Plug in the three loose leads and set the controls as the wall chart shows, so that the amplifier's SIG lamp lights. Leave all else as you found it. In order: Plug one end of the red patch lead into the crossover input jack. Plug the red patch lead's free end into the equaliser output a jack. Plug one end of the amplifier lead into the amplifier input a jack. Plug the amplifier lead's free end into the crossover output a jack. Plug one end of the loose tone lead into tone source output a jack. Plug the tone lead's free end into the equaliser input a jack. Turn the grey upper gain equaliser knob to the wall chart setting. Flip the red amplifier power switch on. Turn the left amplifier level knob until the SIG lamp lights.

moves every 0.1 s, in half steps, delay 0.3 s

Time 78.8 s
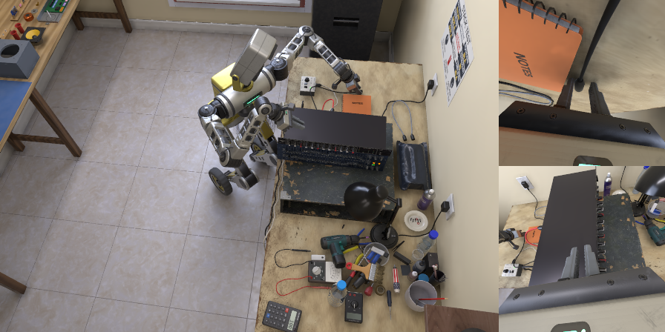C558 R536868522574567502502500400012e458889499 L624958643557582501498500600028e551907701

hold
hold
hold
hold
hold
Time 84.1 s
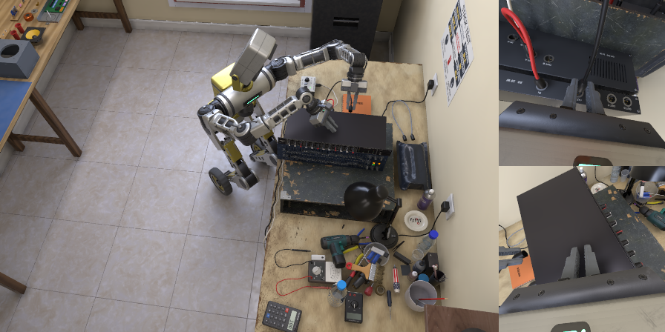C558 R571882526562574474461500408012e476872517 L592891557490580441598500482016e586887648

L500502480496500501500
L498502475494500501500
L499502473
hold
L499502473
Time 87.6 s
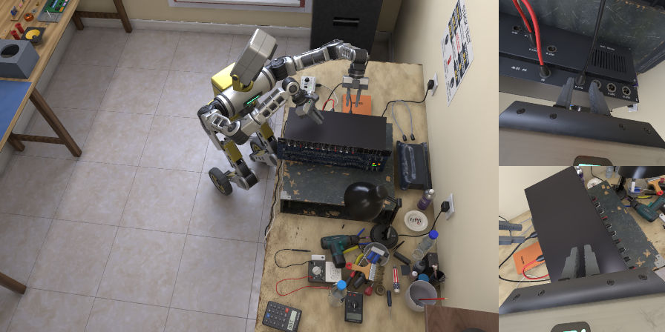C558 R550871531559576475461500408012e463865512 L593881560489580441598500483029e585883647

R468494506 L500498502
R487500504
hold
R500500500
hold
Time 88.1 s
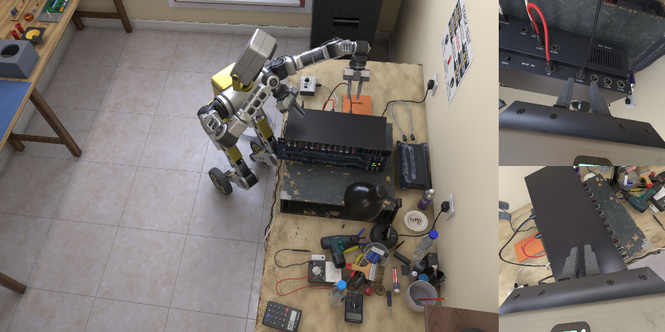C558 R535867534559576475461500408012e455863509 L594877563489580441598500483029e585881647

hold
hold
hold
L500500502
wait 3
L508510499500498500505
L520522500498496500500
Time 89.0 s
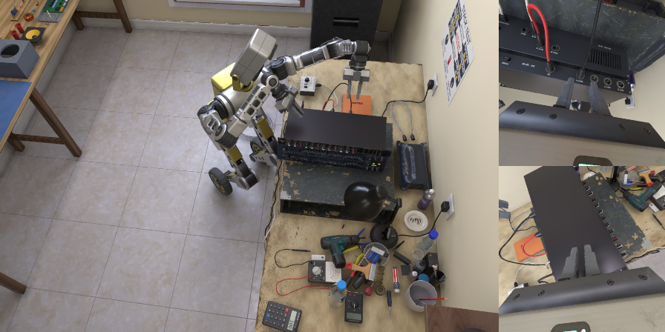C558 R535867535559577475461500408012e455863509 L594877563489580441598500483029e585882647

L540538501498490500500
L558552503496484499500
L572566505494478501500
L578572506492474501500
L582572509494474499500
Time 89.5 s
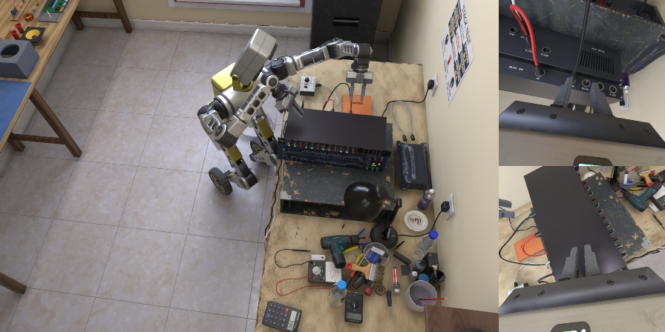C558 R535867535559577475461500408012e455863509 L602885563494579439599500490034e586886650

L581572511494476499500e495522530
L583574511494476499500
L585574514492476499500
L583578513494476499500
L583578513494476499500
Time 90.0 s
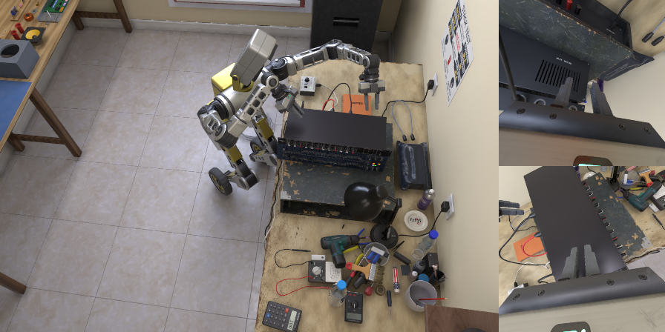C558 R535868535559577475461500408012e455864509 L624905566509575435599500513034e585894657

L581580511494478497500
L581582511494478497500
L579582510494478497500
L576584508494478497500
L568588504496480497500
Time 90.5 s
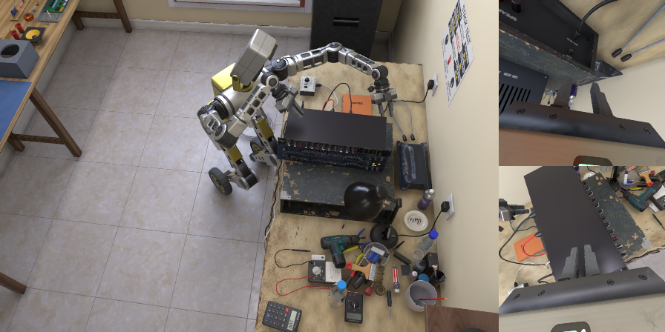C558 R535867535559577475461500408012e455863509 L647926569524571434594500534034e586900658

L569602500502484498500
L543554496498490498500e506514469
L522524500e501504482
L511512498
L502506498
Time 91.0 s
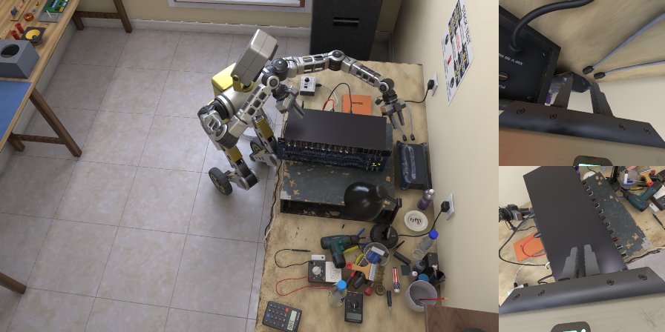C558 R535867534559577475461500408012e455863509 L663946571535569436588500548034e587907650

hold
hold
hold
hold
L500498500
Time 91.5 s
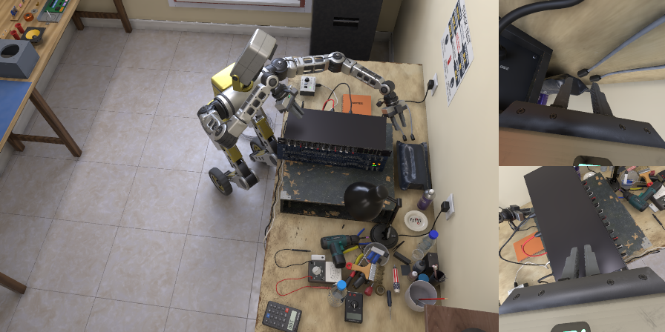C558 R535867535559577475461500408012e455863509 L664948571535568436588500548034e587907649

L500498500
L500498500
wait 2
L503504496
L505508493
L508514487
L511520484
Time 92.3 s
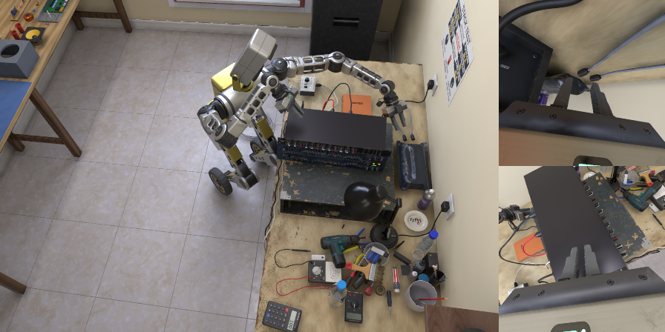C558 R535867535559577475461500408012e455863509 L665948570535568436588500548034e587907649

L514524480
L514524480
L514522480
L511520482
L509518483
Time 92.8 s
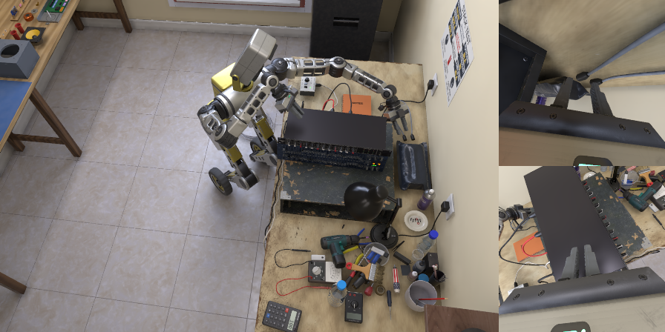C558 R535867535559577475461500408012e455863509 L668953566535568436588500548034e588910640

L508514487
L506510491
L503506494
hold
hold
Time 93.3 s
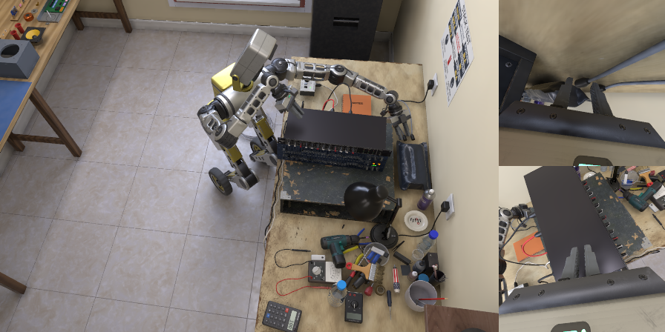C558 R535867535559577475461500408012e455863509 L670957562535568436588500548034e588912631

L500500500500502500466
hold
hold
hold
hold
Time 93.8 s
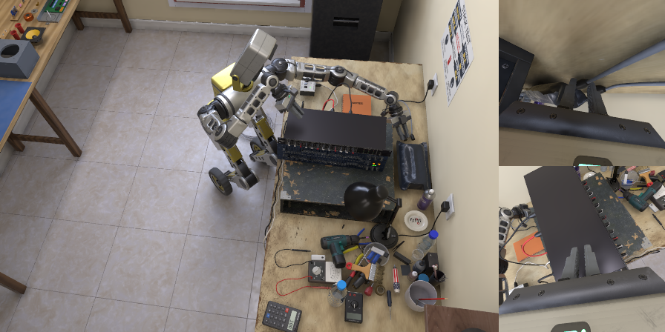C558 R535867535559577475461500408012e455863509 L670957562535568436588500547016e588912630

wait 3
L500502500
hold
hold
L497490506500502500500
L491476515500506500500
L482454529500516500500
L470440543500528502500
L452436560500538502500
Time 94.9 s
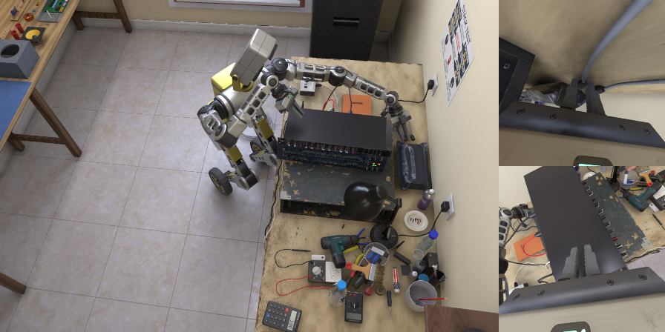C558 R535868534559577475461500408012e455863509 L670956562534568435589500546016e588911633

L436444572498546500500
L427456578498550500500e487482581
L420470581500550500500
L416482580500548500500
L415492578500546502500
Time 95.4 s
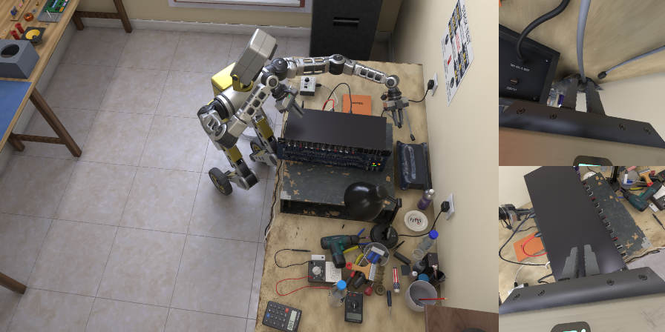C558 R535868535559577475461500408012e455863509 L658941577512568428599500516016e587906653

L420496573502542502500
L429498564500536500500
L447500545500524500500
L466502528500514502500
L486502512
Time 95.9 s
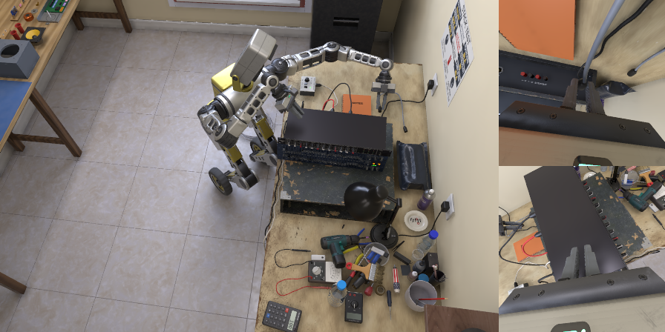C558 R535867535559577475461500408012e455863509 L636938598482568429597500475016e581905670

hold
L500500500
hold
B499500501
B494500510
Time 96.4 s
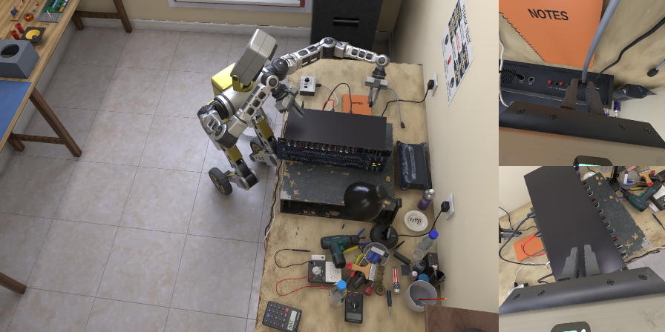C558 R535868535559577475461500408012e455863509 L630938603475568431594500467016e579904673

B485500525
R499498504 L499498504 B475499542
R499498506 L499498506 B468498555
B464498563
R500500502 L500500502 B464498564
B466498559
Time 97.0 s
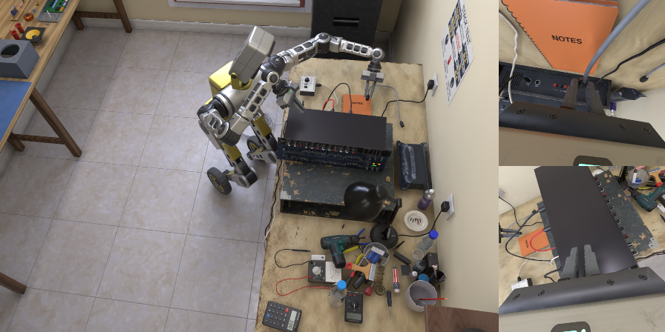C558 R536868547561577480470500405012e461863516 L625938625482568429597500476016e564904694

B472499548
L500500498502500500500 B481499533
R503502496 B492499516
R501502494 L503500492
L503500494
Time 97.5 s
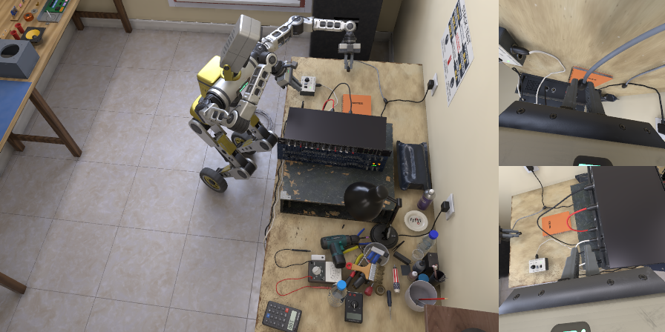C558 R535867577564577493490500400012e468863529 L606938672498568426600500497016e534904724

hold
hold
hold
hold
hold
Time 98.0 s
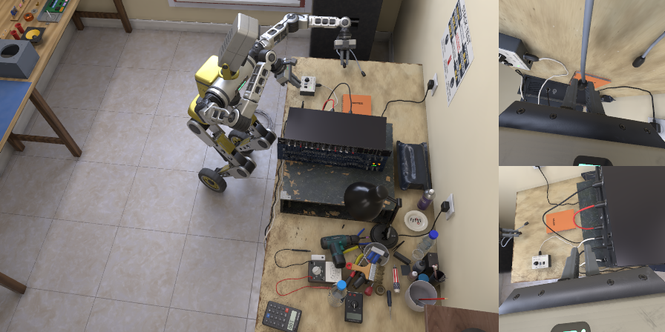C558 R535868578564577495492500400012e468863529 L605938674499568427600500498016e534904724

hold
hold
R501510508500496500488 L494502499500506500500
R503524519500488498500 L488506498500512500500
R503546537501476496500 L481510492500526500500
R504564554501466496500 L474512489500538500500
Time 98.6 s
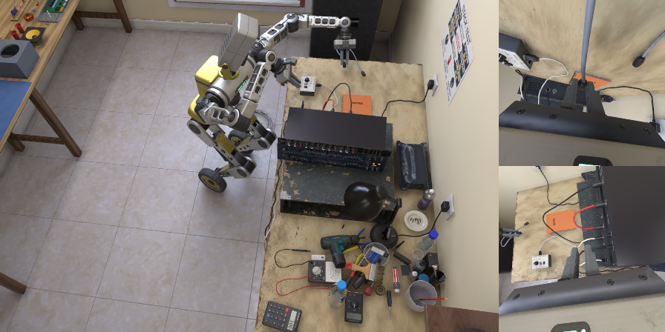C558 R535868579564577495492500400009e468864529 L604938674498568427600500498016e534904724

R506576566501460496500 L468512484500550500500
R505580574501456496500 L465512479500558500500
R504584576501456494500 L464512473500560500500
R504586578503460494500 L465512469502558500500
R502584580503462496500 L465512467502556500500
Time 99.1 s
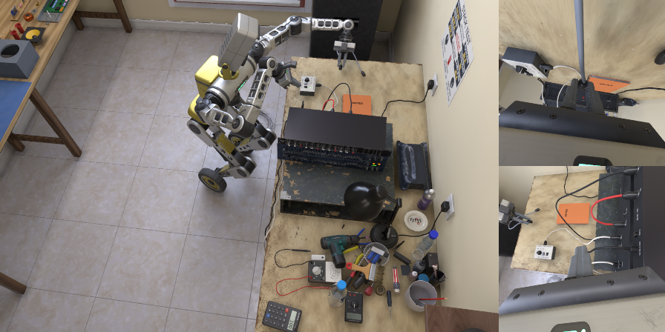C558 R537883592566574513520500402000e474876526 L598941671474568431594500465016e541907716

R502580578503464496500 L466510465500556500500e527492454
R502572569503468496500 L470508466500552500500e524472458
R501566561502472498500e515528509 L473506469500546500500e524460458
R501568563502472498500e522546522 L475508469500546500500e521454453
R501576571503470496500 L476508467500552500500e521456441
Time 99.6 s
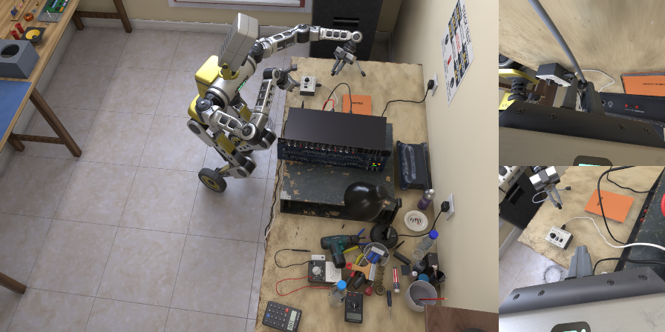C558 R538906613559571538554500416000e482892529 L588944662443568455562500422016e550906703

R502584580503468496500 L476508465500556500500e521456431
R500584579503466496500 L476506465500558500500e518454422
R500584575502468498500 L479504468500556500500e512462425
R501580571504472499500 L483504468500548500500e506472434
R501576563502478498500 L487504473500536500500e505484450
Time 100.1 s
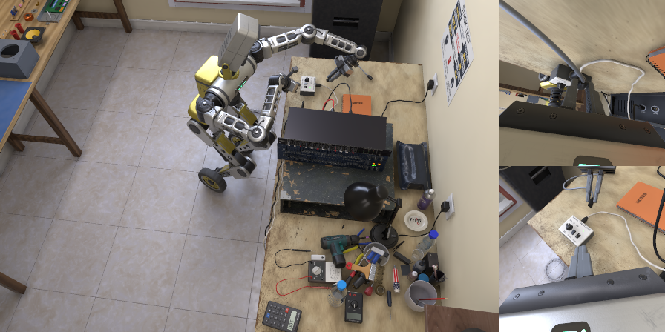C558 R538927633548569555576500435000e489906537 L581946653428568487518500402016e556893686

R501572549502486498500 L491502482500522500500e501492472
R502564533502492500500 L496502489500510500500
R503554515 L499502496500504500500
R506542503500500500500
R509530498
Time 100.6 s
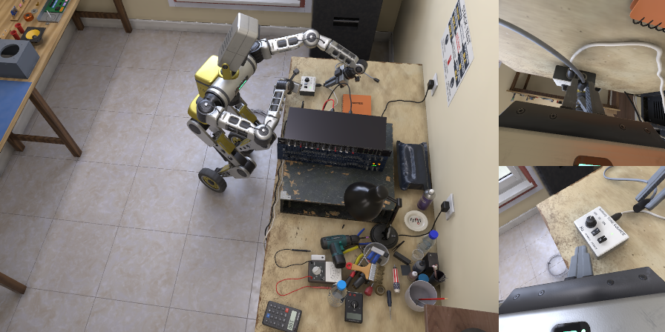C558 R538948649536567565588500452000e492918547 L577946646428568512484500401016e557889674

R511518498
R509510498
R504504499
R502500498
hold
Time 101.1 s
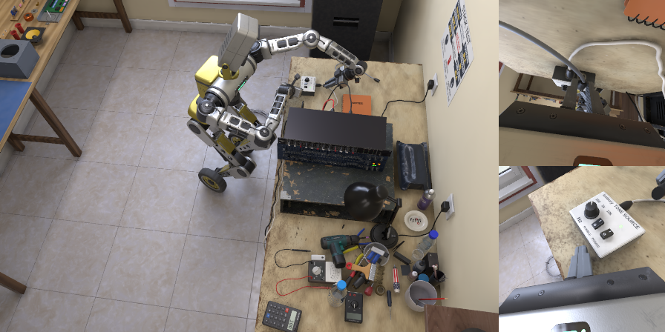C558 R540956650535567565588500452000e491922549 L577946646428568512483500401016e557889674

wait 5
L500498498
hold
hold
hold
L498506500
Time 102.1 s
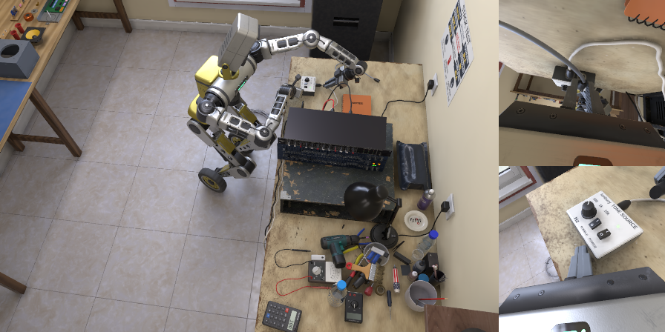C558 R541957650535567565588500452000e491922548 L577946646428568512483500401016e557889674

L492512501500498500500
L483524503500496500500e499510526
L477530504500496500500e500516533
L473530503502496502500e498522534
L471524503500496502500e498518534
L475514504e496512532
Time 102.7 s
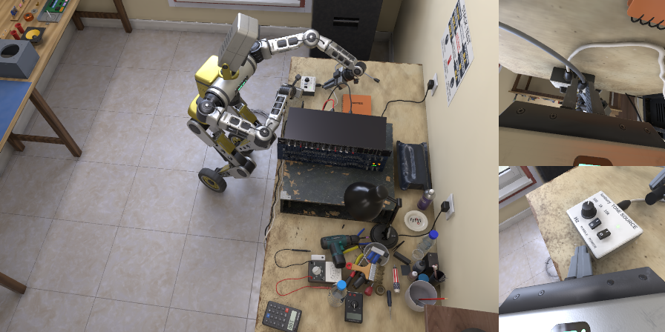C558 R541957650535567565588500452000e491922548 L575950646428568511485500401016e557891678

L475506504500498500500e495504528
R504500499 L477502502502500502500e494504521
R506500499 L479498502e495498515
R513500496 L479498502501500504500
R522500492 L477500504501500506500
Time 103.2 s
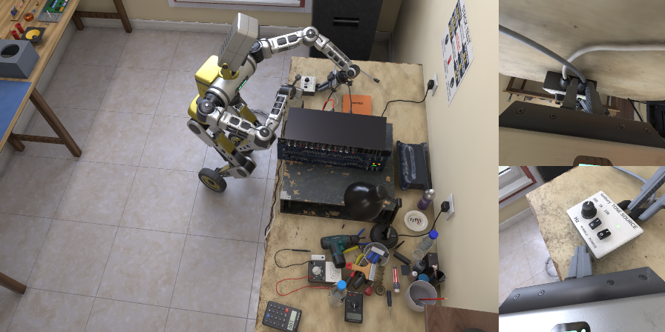C558 R541957650535567565588500452000e491922549 L568955647427568510487500401016e556894686

R526500491 L477500502
R528500489 L477500502
hold
L480500500
hold
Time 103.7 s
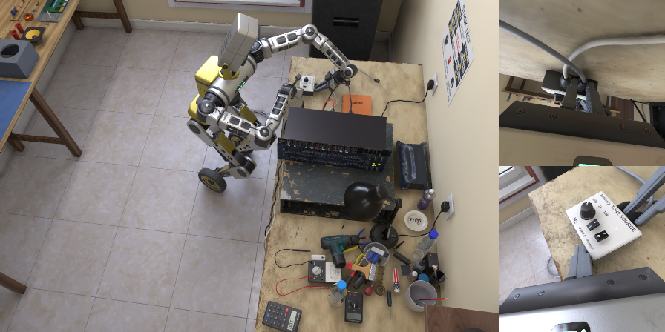C558 R541957650533567567589502455000e491922549 L566955647428568510487501401017e555894688

hold
R524500492 L484500499
R520500493 L490500498
R513500496 L496500497499500506500
R504500499 L503500496500500502500
R500500500 L505500497
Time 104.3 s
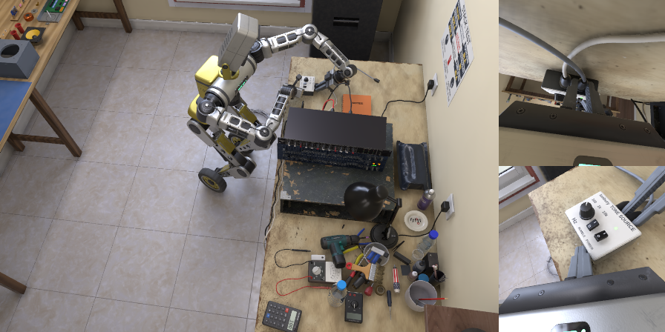C558 R541957650533567566589502454000e491922549 L566955648428568510487501401016e555894688

L507502497
R500500502
L504502501500500498500
L502502500
hold
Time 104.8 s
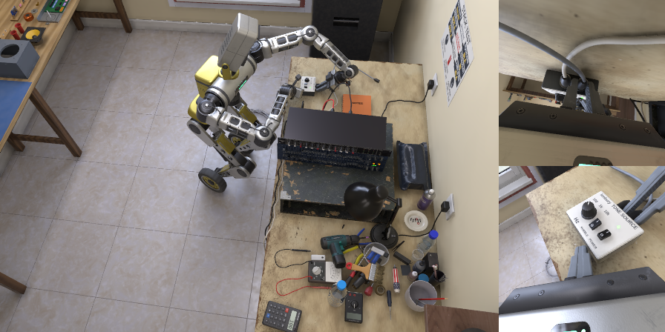C558 R541957650535567565588500452000e491922549 L567955647427567510487500401016e556895686

hold
L502502500500500500510
L502502500500500500507
hold
hold
R498496500 L500498500
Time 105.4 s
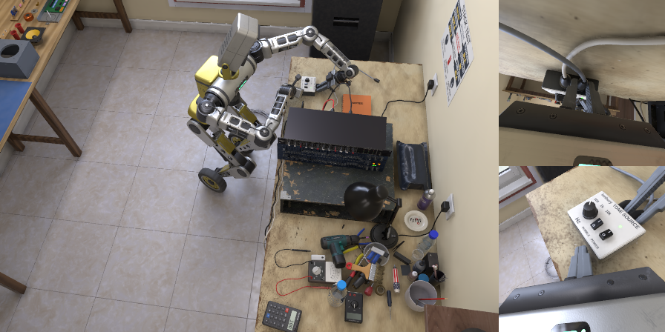C558 R541957650535567565588500452000e491922549 L567955647427567509487500401024e556895686

R496490499
R494482499 L502496500
R492470501 L504496499
R488458500 L507494497
R482448497 L511492498
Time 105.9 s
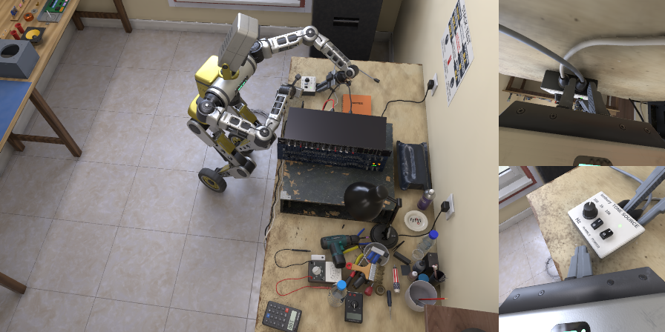C558 R540955650535567565588500452000e491921548 L567955647427568510487500401023e556895686

R479446492 L521482498500500500506
R478450488 L535468496500498500500
R482458487 L542460493500490498500e504482466
R488472490 L542460493500480498500e500470465
R491484492 L538466495501468496500e499478486
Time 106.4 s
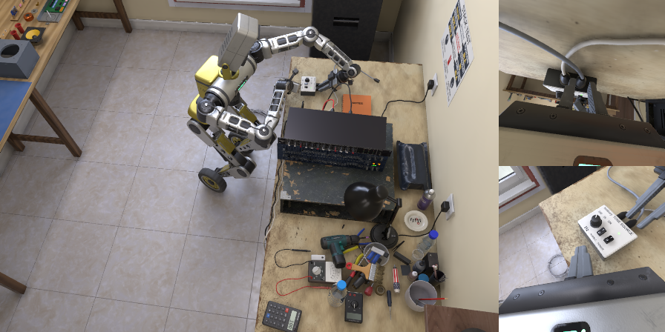C558 R536943649535567565588500452000e492915545 L571951646427568509487500401029e556894682

L531478496501456496500e497498518
R500498500 L527486499501448496500e494512546
L526490501501444496500e489516559
L530494503501444496500e485516560
L534494504501444496500e484512556
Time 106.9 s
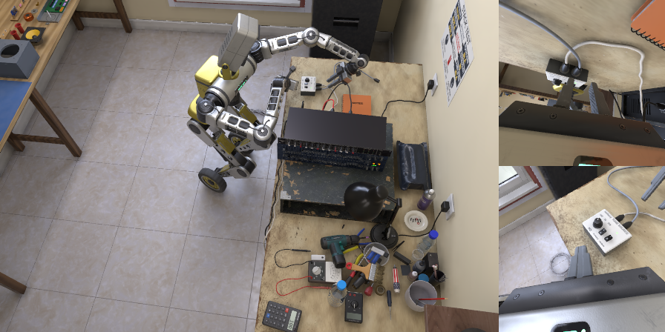C558 R533937647535567565588500452000e491913543 L581942645429570489516501401029e556891683

L535494506503444496500
L539496507503444496500
L541498510503446496500
L545498512505446497500
L546500515505444497500
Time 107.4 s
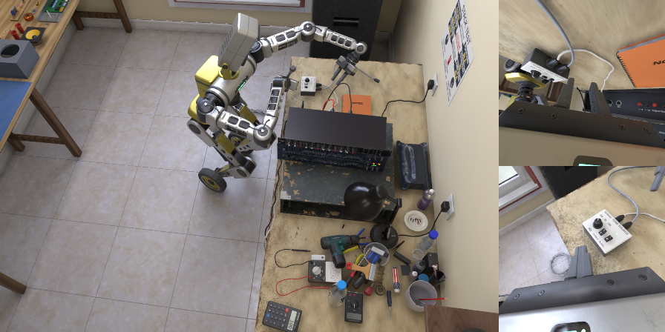C558 R533937647535567565588500452000e491913543 L590941646447572456564501423029e552894697

L550502515505444497500
L552502518505444497500
L553502520504444499500
L553504522504444499500
L555506520504446499500
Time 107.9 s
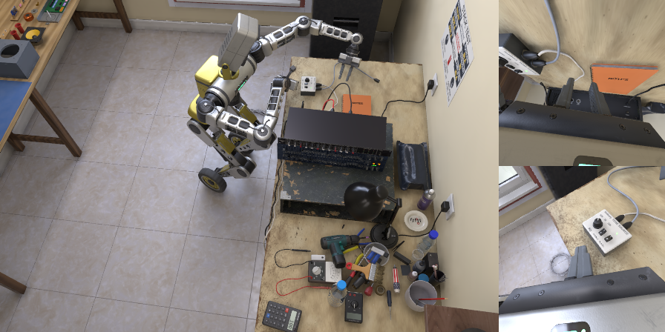C558 R533937647535567565588500452000e491913543 L603941650477576439594500466029e547895707

L555506520504444501500
L557508523504442501500
L558508525506444501500
L558508525506444501500e501486496
L557508523504444501500e508488491
